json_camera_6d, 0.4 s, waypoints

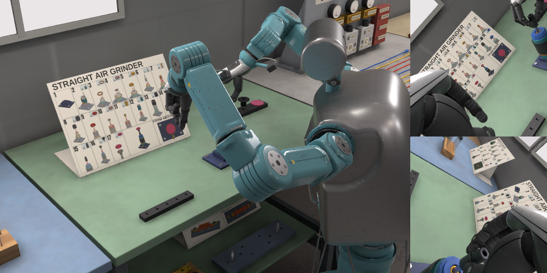R 64 -102 1576, -7 88 47, -98 2 -18, 9, tips 15 36 123, 24 60 125, 6 60 125. L -62 -36 1259, 1 88 47, 43 42 -79, 3, tips 15 -34 124, 16 -60 126, 6 -44 74. Base. Camera 861, -1 -88 -48
{"right": {"position": [0.064, -0.102, 1.576], "rotation": [0.167, 0.476, -0.863, -0.983, 0.015, -0.182], "gripper": 0.009, "thumb": [0.015, 0.036, 0.123], "index": [0.024, 0.060, 0.125], "middle": [0.006, 0.060, 0.125]}, "left": {"position": [-0.062, -0.036, 1.259], "rotation": [0.901, -0.212, 0.379, 0.434, 0.425, -0.794], "gripper": 0.003, "thumb": [0.015, -0.034, 0.124], "index": [0.016, -0.060, 0.126], "middle": [0.006, -0.044, 0.074]}, "base": [0.000, 0.000, 0.000]}

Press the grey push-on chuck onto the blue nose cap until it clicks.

{"right": {"position": [0.064, -0.092, 1.581], "rotation": [0.167, 0.477, -0.863, -0.983, 0.015, -0.182], "gripper": 0.000, "thumb": [0.017, 0.057, 0.114], "index": [0.022, 0.049, 0.120], "middle": [0.006, 0.048, 0.119]}, "left": {"position": [-0.063, -0.036, 1.259], "rotation": [0.901, -0.212, 0.379, 0.434, 0.425, -0.794], "gripper": 0.003, "thumb": [0.015, -0.034, 0.124], "index": [0.016, -0.060, 0.126], "middle": [0.006, -0.044, 0.074]}, "base": [0.000, 0.000, 0.000]}
